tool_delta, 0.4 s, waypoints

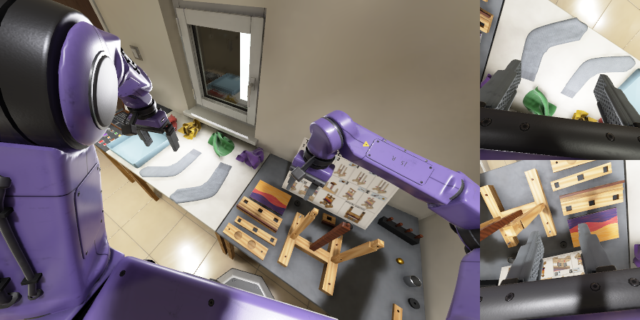R 180 435 247, -10 99 -12, -80 0 60, 46. L -267 383 395, 0 100 0, -97 0 23, 94. Base. Camera 788, 0 76 64, 100 0 0

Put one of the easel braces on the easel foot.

R393532542488440499500 L499501501
